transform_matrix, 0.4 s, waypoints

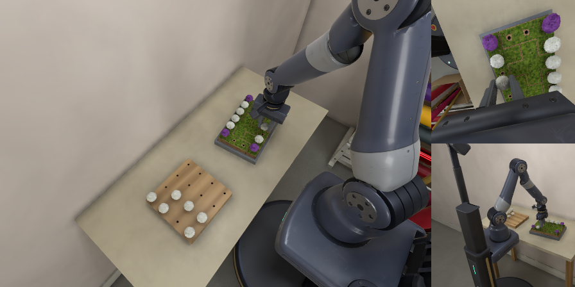R 395 -150 100, 1 0 -100, 99 13 1, 28. Base. Camera 228 332 770, 33 -40 -86, -78 -63 -1
matrix: -0.133 0.991 0.005 0.395 0.991 0.133 0.003 -0.150 0.002 0.005 -1.000 0.100; gripper: 0.028
base: 0.000 0.000 0.000

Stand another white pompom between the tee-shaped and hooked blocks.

matrix: -0.138 0.990 0.007 0.394 0.990 0.138 -0.002 -0.149 -0.003 0.006 -1.000 0.096; gripper: 0.019
base: 0.000 -0.001 0.000
